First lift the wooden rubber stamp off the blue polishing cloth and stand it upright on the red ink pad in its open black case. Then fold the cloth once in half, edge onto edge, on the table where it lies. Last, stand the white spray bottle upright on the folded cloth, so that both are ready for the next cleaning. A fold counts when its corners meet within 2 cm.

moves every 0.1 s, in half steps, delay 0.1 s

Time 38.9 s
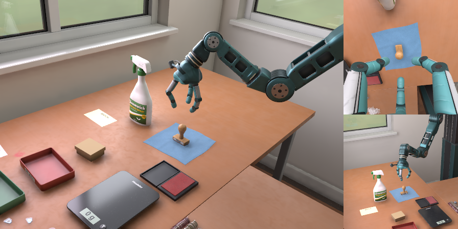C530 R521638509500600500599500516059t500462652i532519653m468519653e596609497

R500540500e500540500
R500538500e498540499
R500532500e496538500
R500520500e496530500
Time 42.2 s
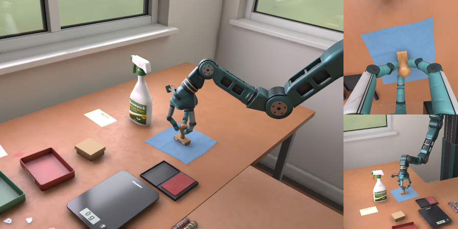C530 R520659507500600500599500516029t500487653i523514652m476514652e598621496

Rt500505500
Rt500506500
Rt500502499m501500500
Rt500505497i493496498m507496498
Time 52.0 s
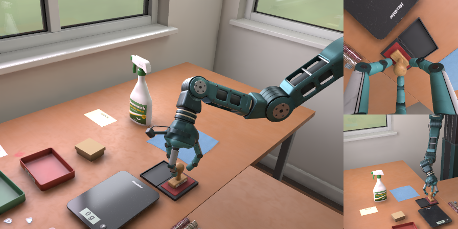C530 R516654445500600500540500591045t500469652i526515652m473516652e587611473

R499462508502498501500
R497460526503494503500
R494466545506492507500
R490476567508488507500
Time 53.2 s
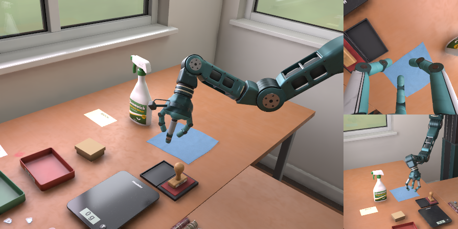C530 R509655487482597514519489598046t500469652i526515652m473516652e587612491

R494558540505496504500
R497544520
R499530508
R501516503
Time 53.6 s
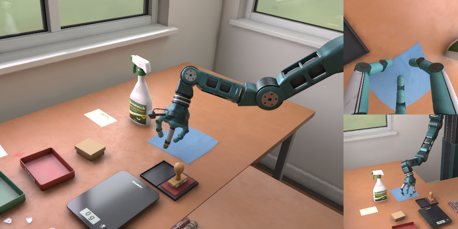C530 R508666494480597516516487598046t500469652i526515652m473516652e587612493

hold
hold
hold
R498508499
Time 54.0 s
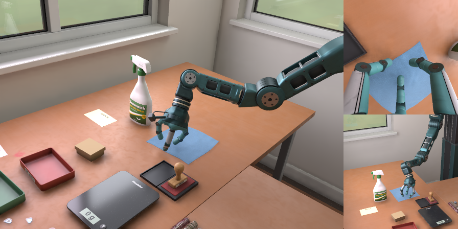C530 R508667495480597516517487598046t500469652i526515652m473516652e588612493

R498516499
R501516498
R501512498
R500508500
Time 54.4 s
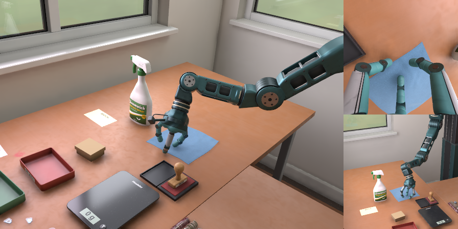C530 R508670494480597516517487598045t500469652i526515652m473515652e588612493

R500508500
hold
Rt500499501
hold
Rm499501501
hold
Rt500498501
Rt500502501i498499501m501499501
R500508500t500504500i496498500m503498500
R501508498t500505500m504498500
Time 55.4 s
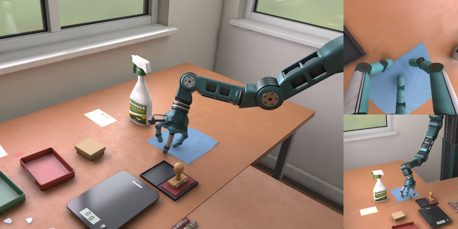C530 R508670494479597516516488598043t500471653i526515653m474515652e587612493

R503506499t500505500i495497500m504498500
R503506497t500505500m504498500
R503506497t500504500i496498500m503498500
R503506497t500504501i495497500m503498501
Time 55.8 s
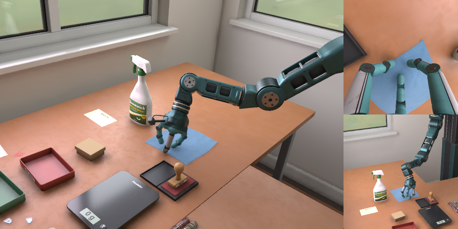C530 R508671493479597516517488598030t500478652i521512653m479512652e588613493

R503508497t500504501i495497500m503498501
Rt500504501i495497500m503498501
R503508499t500505500i495497500m504498500
R503510497t500505500i495497500m504498500
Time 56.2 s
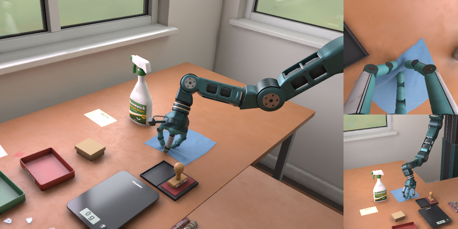C530 R508671493479597516517488598019t500484653i515509653m484510652e588613492

Rt500505500i495497500m504498500
R503508497t500504500i495497499m503498500
R503508497t500504501i495497500m503498501
R503510497t500504501i495497500m503498501
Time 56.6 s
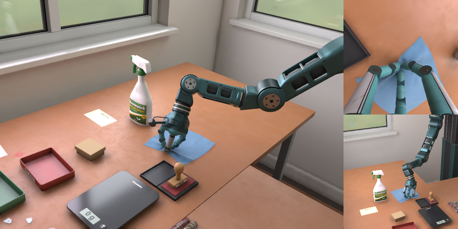C530 R508671492479597516517487598007t500490652i510506653m488507652e588613492

R503510497t500505500m504498500
R503510497t500505500i494497499m504498500
Rt500501499i494496499m503498500
Rt500502499i495497499m502499499
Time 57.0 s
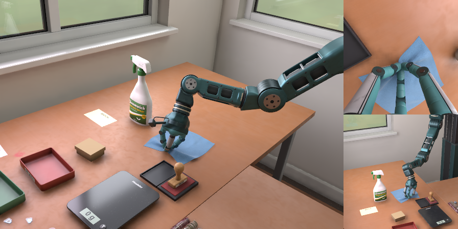C530 R508671491479596516517487598001t500493654i507504654m490506653e588613491

Rt500507497i493496496m507496497
R503510499t500511495i490494492m510494494
Rt500511495i488493492m512493494
Rm512493493
Rt500512494i487492491m513492492
Rt500514493i485491490m515491491
R503506499
R503502499
R502496501i485491489
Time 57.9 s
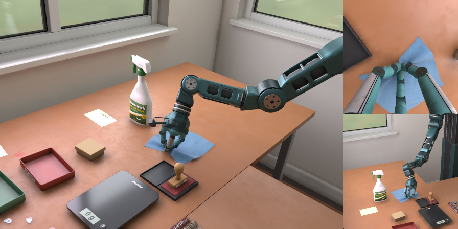C530 R508671491479597516517487598000t500493653i505503653m491505653e589614491

R504492501498498499500m515491490
R503486503495498502500t500513493i487492491m513492492
R504486506488500508500t500509496i491495495m509495495
R505488508484500513500t500508496i493496496m507496496
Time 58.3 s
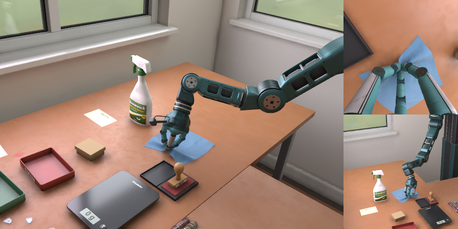C530 R509669491478597513516490598000t500493654i505503653m491505653e590615493

R507492509479500518500
R507492511473500522500
R508494512471500521500t500509496i491495495m509495495
R509494510473500522500i492495495m508495496
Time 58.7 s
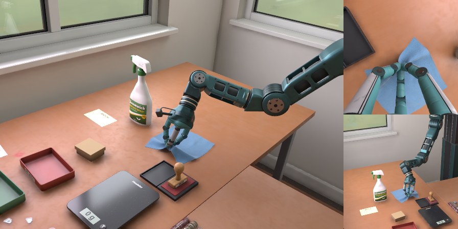C530 R510667493465594496516510598000t500492654i505503653m490505653e598621497

R509496510472500524500
R509498510472500524500
R507496509473500522500
R507496509471500521500
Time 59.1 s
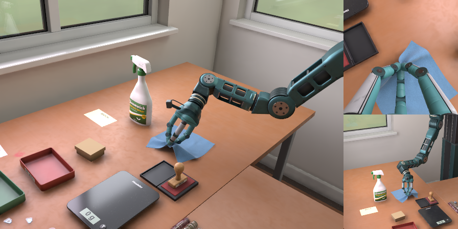C530 R511665494449583478512533594000t500492654i505503653m490506653e605625501

R508498512471500521500
R510498512472500524500
R512498515472500524500
R513498517473500522500
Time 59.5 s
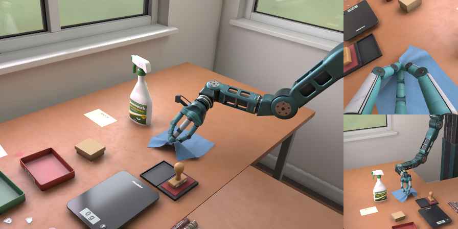C530 R513664497437567461505554584000t500492654i505503653m490506653e609626505

R515496518473500520500
R516496521475500521500
R517496523479500516500
R520494527485500512500
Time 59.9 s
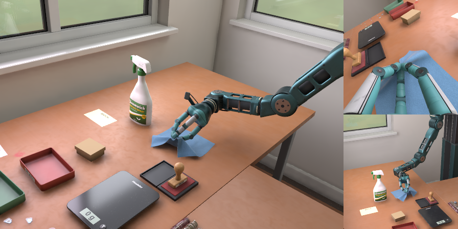C530 R516663501428548450495569572000t500492654i505503653m490506653e609625510

R524496528491500507500
R525498531
R523498530
R521500525
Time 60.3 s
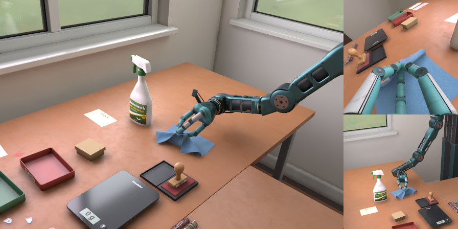C530 R521662507425541448492573568000t500492654i505503653m490506653e611624513

R515500516
R509500510
hold
R501502503
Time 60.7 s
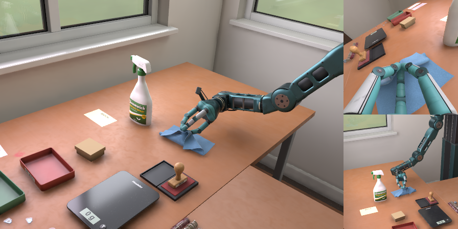C530 R524662510426541448492573568000t500492654i505503653m490506653e612624514

hold
R500500500
hold
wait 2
R503502503503500499500
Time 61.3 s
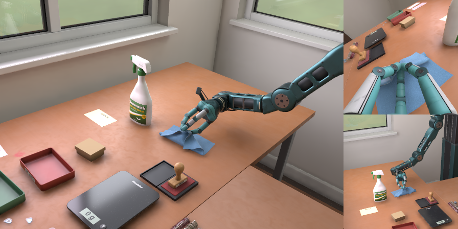C530 R524662510426542448492573568000t500492654i505503653m490506653e612624514

R506506507503500497500
R510510512507500494500
R515512518509500493500
R516514519512500492500
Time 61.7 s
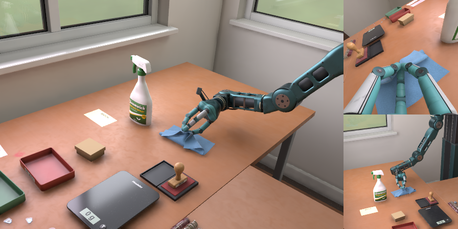C530 R526664513427547450495570572000t500492654i505503653m490506653e613625514

R515514516512500492500
R512512513507500492500
R507508509504500495500
R502502505505500498500t500504497i496498497m505497497
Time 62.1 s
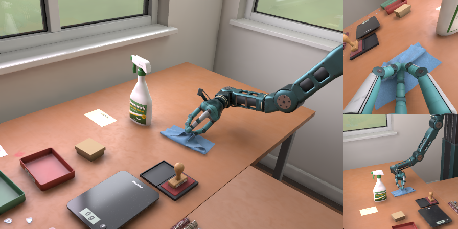C530 R529667516430554453499565576000t500492654i505503653m490506653e615625515

R501496503505500498500t500496498i504502498m499501498
R501492498506500496500t500491498i509505499m495503499
R501492498507500494500t500491499i509505500m494503500
R500494500507500494500t500494500
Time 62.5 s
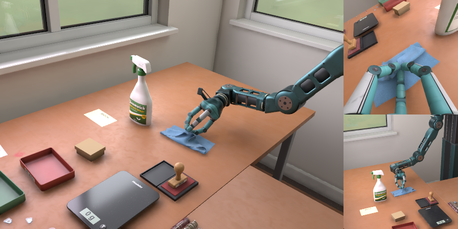C530 R529665516432558455501562579013t500485652i512507652m487507652e616627513

R498494499
R498498499503500499500
R500500500
hold
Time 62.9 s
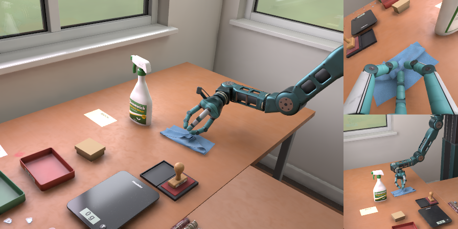C530 R529665516433560457502560580018t500483652i515509653m485509653e616627513

hold
R500496500502502494500t500495500i505503500m495503500
R501492503506504489500t500489500i510506500m490506500
R503488503511508483500t500484500i514508500m486508500
R504484501515510478500t500483500i516509500m485509500
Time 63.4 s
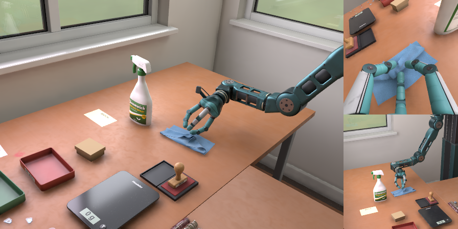C530 R529664517435565460507557582033t500475652i521512653m479512653e617628511

R502480501518512475500t500483500i516509500m484509500
R502482501519514473500t500488500
R501488498519514471500i507504500
R500490496519514471500
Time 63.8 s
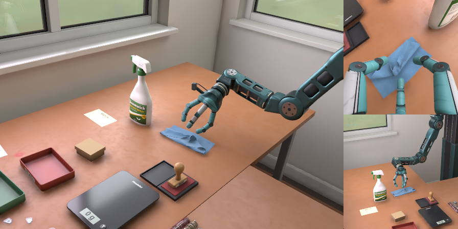C530 R530661517447581476525543587071t500456652i538522653m462522653e617629507

R498492493519514473500
R497496490519514473500
R497496490517514470500
R497496490517514470500
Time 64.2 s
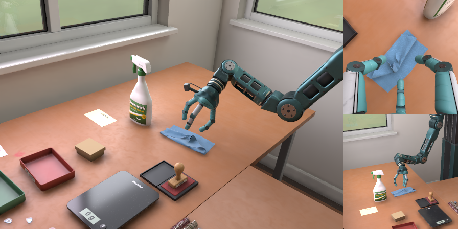C530 R530660516464593493541523588075t500454652i540523653m461523653e612628504

R496496492519514471500
R497496490519514471500
R497496490519514473500
R497498490519514473500
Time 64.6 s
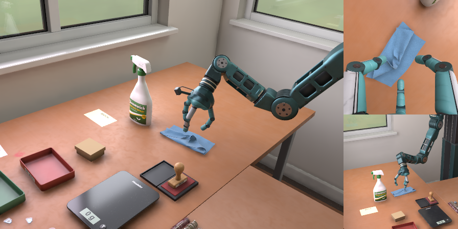C530 R530659515485599509553500585075t500454652i540523653m461523653e605624501

R496500492519512473500
R496502492516510474500
R498510495511508483500
R501518498508506490500
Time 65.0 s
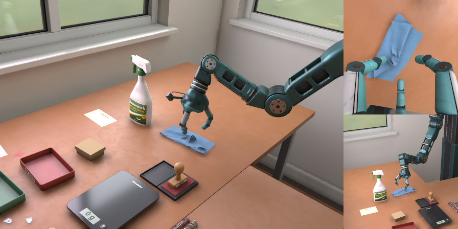C530 R530660513506597522558479578075t500454652i540523653m461523653e597620498

R500524500
R500528500
R504528501
R505522504
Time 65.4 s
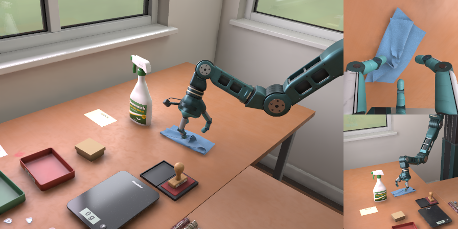C530 R530665513509597524559475577075t500454652i540523653m461523653e598621497

R510512508
R515506512500500500500
R519502513
R523500513
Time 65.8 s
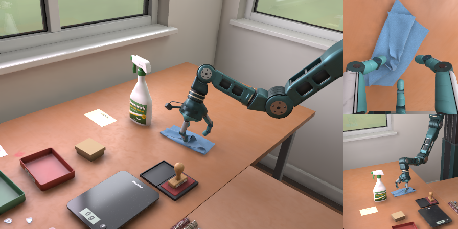C530 R533667515509597524559475577075t500454652i540523653m461523653e600622498

R531498509
R535498502
R540500496
R541500492
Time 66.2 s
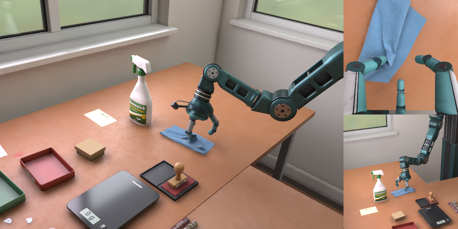C530 R539667517509597524559475577075t500454652i540523653m461523653e606626497

R543500492
R544500495
R544500497
R545500500
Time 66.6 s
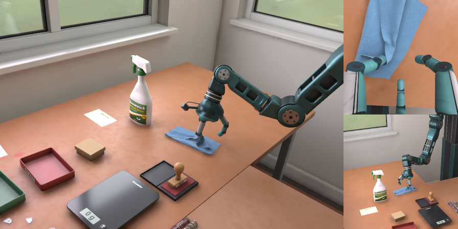C530 R549667515509597524559475577075t500454652i540523653m461523653e614630495

R544498501
R540492500
R532480499
R523470500
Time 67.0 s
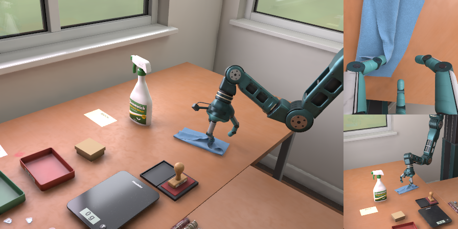C530 R558666515509597524559475577075t500454652i540523653m461523653e620633494

R515470501
R506476500
R502486501
hold
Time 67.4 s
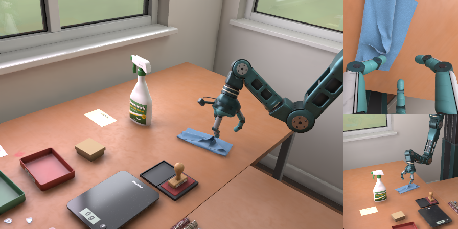C530 R561660515509597524559475577075t500454652i540523653m461523653e620633495

hold
hold
R496500499t500505500i495497500m505497500
R493500495501502498500
R488500493499504497500t500505500
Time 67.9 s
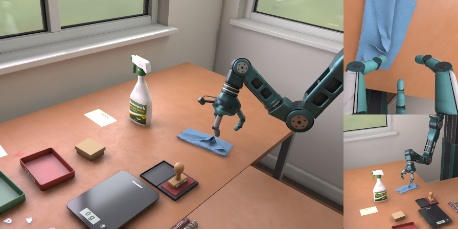C530 R560660515509597524559475577070t500457652i538522653m463521653e619632495

R484500492t500505500i495497500m505497500
R483502489499504497500t500505500i495497500m505497500
R483502487t500505500i495497500m505497500
R481500489501504498500t500505500i495497500m505497500
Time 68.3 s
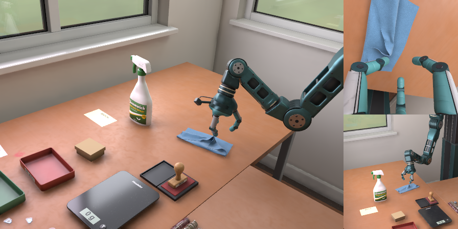C530 R557660513512596523561474575057t500463652i532518653m469518653e616631495

R481500489501506498500t500505500i495497500m505497500
R481502489499504497500t500505500i495497500m505497500
R481502489499504497500t500505500i495497500m505497500
R481502489499504497500t500505500i495497500m505497500
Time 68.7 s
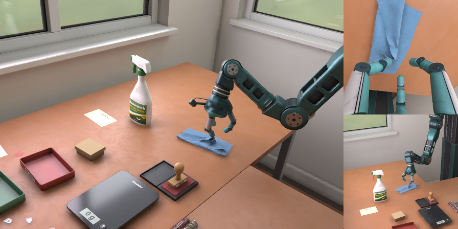C530 R553660511515596523563473573044t500469652i526515653m474515653e612630494

R481500489501504498500t500505500i495497500m505497500
R483500489501504498500t500505500i495497500m505497500
R483502489499504497500t500505500i495497500m505497500
R481500489499506497500t500505500i495497500m505497500
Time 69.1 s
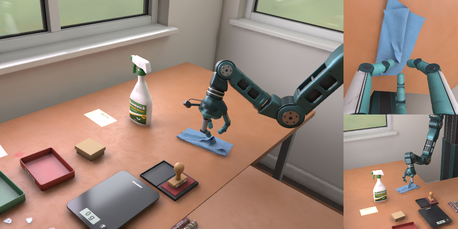C530 R549661508517596522565472571031t500476652i520512653m480511653e608628494

R481500489t500505500i495497500m505497500
R483502489501504498500t500505500i495497500m505497500
R481500489501504498500t500505500i495497499m505497499
R481500489499504497500t500505500i495497499m505497499
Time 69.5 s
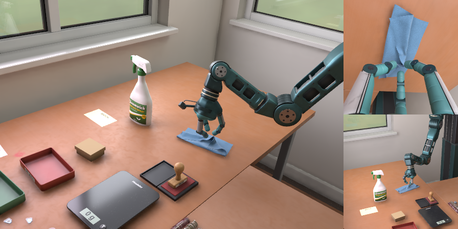C530 R545661506520596522567471569017t500482652i514508653m486508653e604626493

R482504491499504497500t500505500i495497500m505497500
R486508493501504498500t500505500
R489514494500502500500t500505500i496498500m504498500
R495522496t500505500i495497500m505497500
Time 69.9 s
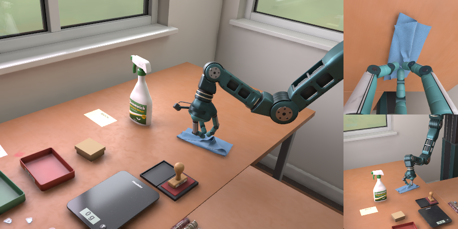C530 R541662504522595521568469567005t500488652i509505653m491505653e602624492

R498528499t500505500i495497500
R500528500t500505500
R500526500t500505498i494496496m507496496
R502520501t500506497i493496496m508495496
